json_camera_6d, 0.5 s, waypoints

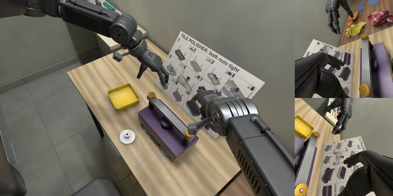R 168 43 548, 15 49 86, -15 -85 51, 81, tips 13 -11 103, 20 89 104, 5 89 105, -8 33 56, -18 32 50. L 16 -67 653, -1 62 78, -95 -24 19, 81, tips 13 11 103, 20 -89 104, 5 -90 105, -9 -33 55, -18 -32 51. Base. Camera 724, 0 -62 -79
{"right": {"position": [0.168, 0.043, 0.548], "rotation": [-0.977, 0.207, 0.055, -0.151, -0.850, 0.505], "gripper": 0.081, "thumb": [0.013, -0.011, 0.103], "index": [0.020, 0.089, 0.104], "middle": [0.005, 0.089, 0.105], "ring": [-0.008, 0.033, 0.056], "little": [-0.018, 0.032, 0.050]}, "left": {"position": [0.016, -0.067, 0.653], "rotation": [-0.306, 0.746, -0.592, -0.952, -0.243, 0.186], "gripper": 0.081, "thumb": [0.013, 0.011, 0.103], "index": [0.020, -0.089, 0.104], "middle": [0.005, -0.090, 0.105], "ring": [-0.009, -0.033, 0.055], "little": [-0.018, -0.032, 0.051]}, "base": [0.000, 0.000, 0.000]}

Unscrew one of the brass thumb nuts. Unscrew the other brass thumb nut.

{"right": {"position": [0.155, 0.077, 0.540], "rotation": [-0.999, 0.023, -0.027, -0.035, -0.784, 0.619], "gripper": 0.081, "thumb": [0.013, -0.010, 0.103], "index": [0.019, 0.089, 0.104], "middle": [0.005, 0.089, 0.105], "ring": [-0.008, 0.034, 0.055], "little": [-0.017, 0.032, 0.051]}, "left": {"position": [0.015, -0.068, 0.653], "rotation": [-0.305, 0.745, -0.593, -0.952, -0.242, 0.186], "gripper": 0.081, "thumb": [0.013, 0.010, 0.103], "index": [0.019, -0.089, 0.104], "middle": [0.005, -0.090, 0.105], "ring": [-0.009, -0.033, 0.055], "little": [-0.017, -0.032, 0.050]}, "base": [0.001, 0.000, 0.001]}
